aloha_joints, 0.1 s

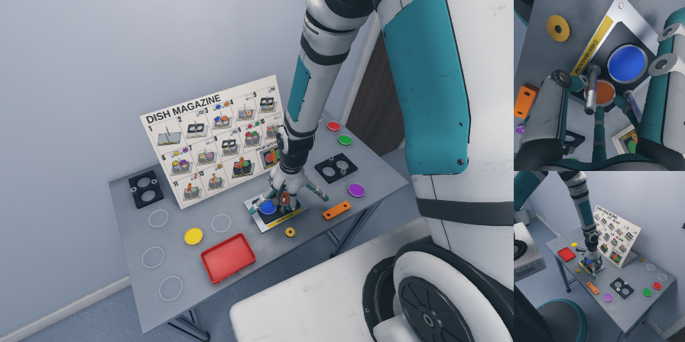R joints 6 44 126 0 10 6, 441 -40 38, 0 0 -100, 98 -21 0, 49, tips 0 -32 147, 112 -36 130, 20 26 147, -20 27 148, -113 -37 129. Torso joints 805. Base. Camera 96 205 687, 57 -25 -78, -40 -92 0
[0.106, 0.760, 2.204, 0.003, 0.175, 0.103, 0.31, 0.000, -0.032, 0.147, 0.112, -0.036, 0.130, 0.020, 0.026, 0.147, -0.020, 0.027, 0.148, -0.113, -0.037, 0.129, 0.805, 0.000, 0.000, 0.000]

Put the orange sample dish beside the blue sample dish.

[0.106, 0.761, 2.203, 0.007, 0.175, 0.099, 0.43, 0.000, -0.045, 0.145, 0.114, -0.037, 0.128, 0.026, 0.035, 0.145, -0.026, 0.035, 0.146, -0.113, -0.036, 0.129, 0.805, 0.000, 0.000, 0.000]
